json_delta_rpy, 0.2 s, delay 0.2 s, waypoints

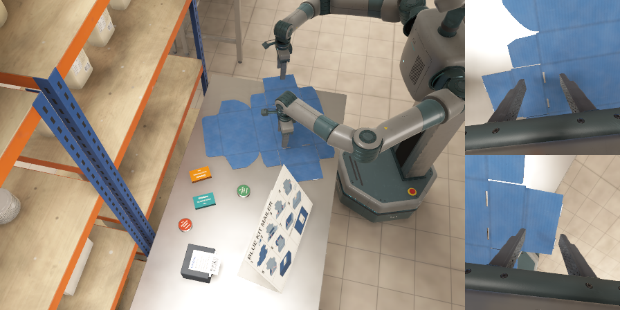R 633 -259 74, -1 5 -100, 2 -100 -5, 69. L 700 151 111, -1 -4 -100, 3 -100 4, 70. Base. Camera 959 1125 1626, -2 -52 -86, -99 11 -5

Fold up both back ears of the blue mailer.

{"right": {"position": {"x": 108.3, "y": 68.3, "z": -20.0}, "rotation": {"roll": -2.6, "pitch": -0.4, "yaw": -1.2}, "grip": 0.47}, "left": {"position": {"x": 41.5, "y": 55.7, "z": -55.0}, "rotation": {"roll": 2.6, "pitch": -0.2, "yaw": -1.5}, "grip": 0.47}, "base": {"forward": -0.3, "left": -0.1, "turn_left": 0.0}}
